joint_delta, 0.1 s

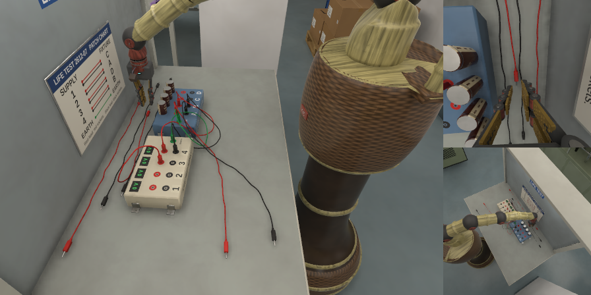R joints 21 72 26 28 -6 50 82, 777 -311 64, 2 -9 -100, 99 -16 4, 22. Torso joints 412. Base. Camera 550 733 730, -7 -73 -68, -100 9 0

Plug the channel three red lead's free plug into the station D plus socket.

R488504503500492494517495 B500500500
